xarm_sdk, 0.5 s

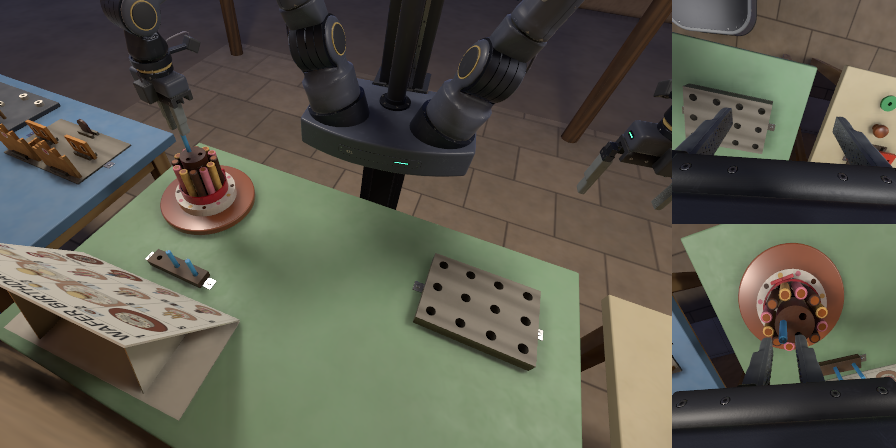R 358 -421 224, 0 0 -100, 31 95 0, 24. L 330 438 265, 0 0 -100, 0 100 0, 110. Base. Camera 851 68 659, -61 -16 -78, -28 96 3
right.set_servo_cartesian([357.8, -421.5, 224.1, -179.9, 0.0, 162.0])
right.set_gripper_position(186)
left.set_servo_cartesian([330.4, 438.2, 265.0, -180.0, -0.1, -180.0])
left.set_gripper_position(850)
base.move(0.0, 0.0, 0.0)

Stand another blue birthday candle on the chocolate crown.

right.set_servo_cartesian([422.7, -404.0, 215.4, -179.9, 0.0, 153.4])
base.move(-0.1, -0.2, 0.0)
